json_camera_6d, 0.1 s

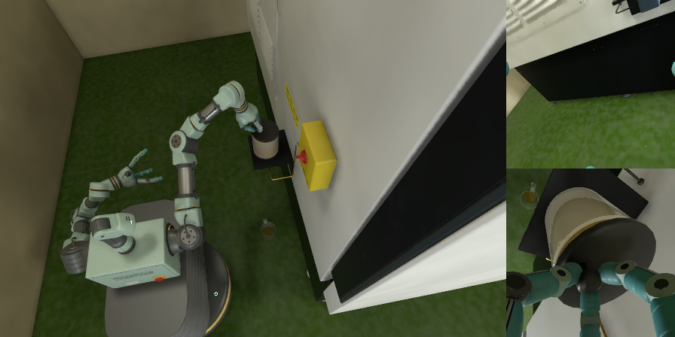R 16 -177 1285, 40 42 81, 89 -37 -26, 16, tips 0 -17 146, 14 8 147, -13 7 146. L -473 -7 1382, 79 -42 45, 61 66 -45, 142, tips 0 82 147, 71 -41 147, -71 -41 147. Camera 1937, -6 -51 -86
{"right": {"position": [0.016, -0.177, 1.285], "rotation": [-0.192, -0.832, 0.521, 0.895, -0.366, -0.256], "gripper": 0.016, "thumb": [0.000, -0.017, 0.146], "index": [0.014, 0.008, 0.147], "middle": [-0.013, 0.007, 0.146]}, "left": {"position": [-0.473, -0.007, 1.382], "rotation": [0.107, -0.627, -0.772, 0.606, 0.657, -0.449], "gripper": 0.142, "thumb": [0.000, 0.082, 0.147], "index": [0.071, -0.041, 0.147], "middle": [-0.071, -0.041, 0.147]}}

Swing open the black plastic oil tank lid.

{"right": {"position": [0.027, -0.191, 1.265], "rotation": [-0.193, -0.833, 0.519, 0.945, -0.301, -0.132], "gripper": 0.001, "thumb": [0.000, -0.008, 0.142], "index": [0.002, 0.001, 0.140], "middle": [-0.003, 0.001, 0.140]}, "left": {"position": [-0.473, -0.007, 1.382], "rotation": [0.108, -0.626, -0.772, 0.606, 0.657, -0.448], "gripper": 0.142, "thumb": [0.000, 0.082, 0.147], "index": [0.071, -0.041, 0.147], "middle": [-0.071, -0.041, 0.147]}}
